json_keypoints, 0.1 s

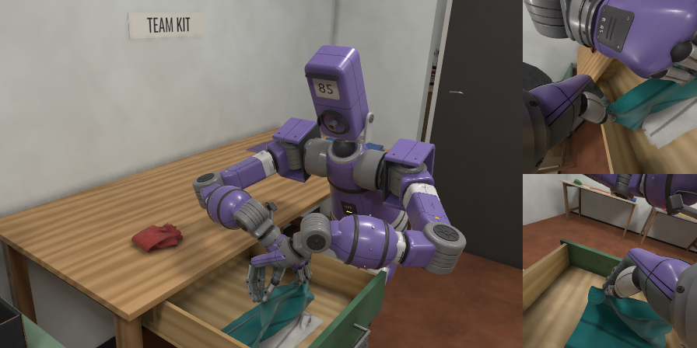R 412 43 809, -35 6 -94, 2 100 6, 0, tips 12 42 125, 21 50 125, 3 53 127, -13 47 122. L 578 30 831, 31 -1 -95, 1 100 -1, 0, tips 14 -40 125, 22 -52 126, 8 -49 125, -12 -47 121. Base. Camera 1343 557 1491, -77 -54 -35, -58 81 3
{"right": {"points": [453.4, 35.9, 921.7, 411.4, 33.2, 808.9, 411.9, 53.2, 810.0], "thumb": [11.6, 41.7, 124.5], "index": [20.9, 49.6, 125.4], "middle": [3.2, 52.9, 126.9], "ring": [-12.5, 46.8, 121.8]}, "left": {"points": [540.2, 31.9, 944.5, 578.2, 40.2, 830.5, 577.9, 20.2, 830.7], "thumb": [14.4, -40.4, 125.4], "index": [21.7, -52.0, 126.2], "middle": [7.8, -48.9, 125.3], "ring": [-12.3, -47.2, 121.4]}, "base": [0.0, 0.0, 0.000]}

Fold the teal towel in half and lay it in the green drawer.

{"right": {"points": [452.4, 53.9, 906.0, 411.4, 51.7, 792.8, 411.8, 71.6, 794.0], "thumb": [19.6, 77.4, 105.7], "index": [18.7, 30.5, 115.4], "middle": [4.9, 38.4, 119.3], "ring": [-12.6, 48.0, 122.0]}, "left": {"points": [540.9, 50.5, 927.6, 578.4, 60.1, 813.6, 578.3, 40.1, 813.6], "thumb": [19.8, -78.1, 105.9], "index": [18.9, -29.4, 115.3], "middle": [4.7, -38.5, 119.4], "ring": [-12.3, -47.0, 121.1]}, "base": [0.0, -0.1, 0.000]}
